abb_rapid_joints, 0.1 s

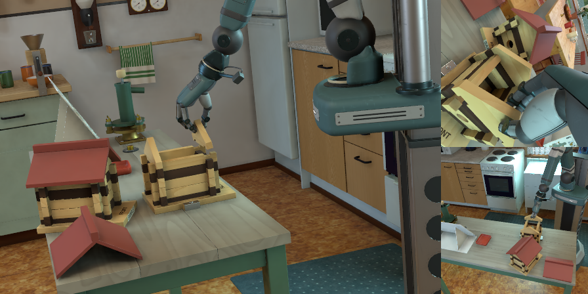R joints 9 12 143 -10 -37, 464 -67 188, 1 -37 -93, 93 34 -12, 11, tips 15 33 124, 24 58 125, 6 60 125. Torso joints 657. Base. Camera 165 1603 550, 14 -96 -24, -99 -12 -11
MoveAbsJ [8.6,11.5,142.6,-9.9,-36.8], vmax, fine, tool0;
g_MoveTo 11.1;
Set_thumb [15.1,32.9,124.2];
Set_index [23.8,58.5,125.3];
Set_middle [6.0,59.6,125.4];
Set_torso [656.6];
Set_base [0.0,0.0,0.0];

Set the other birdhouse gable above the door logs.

MoveAbsJ [8.4,13.3,143.4,-14.3,-38.8], vmax, fine, tool0;
g_MoveTo 0.0;
Set_thumb [16.0,46.0,120.2];
Set_index [22.3,51.9,123.3];
Set_middle [5.6,53.1,122.5];
